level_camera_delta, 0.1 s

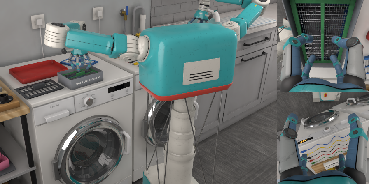R 352 461 1799, -19 98 -7, -91 -15 40, 126, tips 0 -72 124, 72 0 123, 0 72 123, -72 0 123. L -299 593 1540, 0 100 -1, -100 0 5, 56, tips 0 35 123, 36 0 123, 0 -35 123, -36 0 123. Base. Camera 674, 1 43 90, 100 -1 0

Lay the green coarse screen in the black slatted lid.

R500500500t500500501m500500500r500500501 L500508500500500500491t500495500i495500500m500505500r505500500 B500500500
